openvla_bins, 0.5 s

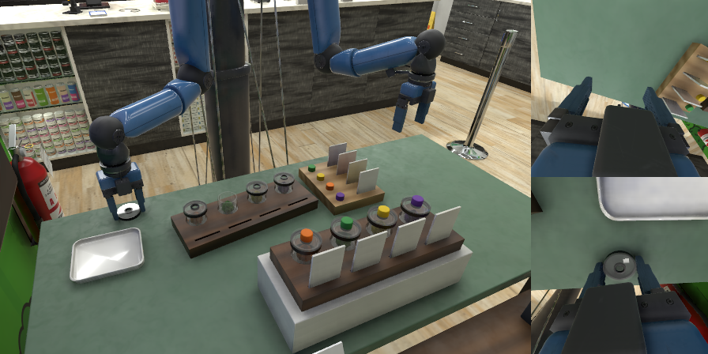R -356 85 917, -1 83 57, -86 28 -43, 56. L 425 -161 1046, -1 83 56, -83 31 -47, 94. Base. Camera 1466, 1 -83 -56

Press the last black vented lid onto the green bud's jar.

157 99 99 128 128 128 126 128 128 128 128 128 128 255 128 128 128
